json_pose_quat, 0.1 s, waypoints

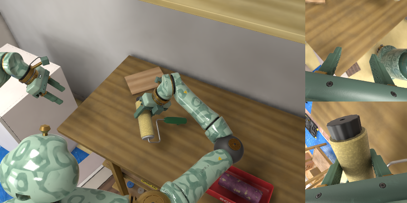R 554 -229 929, 5 55 -83, 24 -81 -53, 52. L 613 82 1034, -1 -56 -83, -100 -3 3, 59. Base. Camera -103 -260 1778, 65 -1 -76, -8 -99 -6
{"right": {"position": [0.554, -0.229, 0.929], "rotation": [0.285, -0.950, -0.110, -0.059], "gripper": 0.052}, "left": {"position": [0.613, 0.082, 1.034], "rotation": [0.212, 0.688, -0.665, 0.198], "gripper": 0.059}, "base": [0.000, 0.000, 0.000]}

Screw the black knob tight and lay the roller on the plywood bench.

{"right": {"position": [0.550, -0.266, 0.928], "rotation": [0.244, -0.958, 0.147, 0.002], "gripper": 0.042}, "left": {"rotation": [0.212, 0.689, -0.664, 0.198]}, "base": [0.000, 0.000, 0.001]}
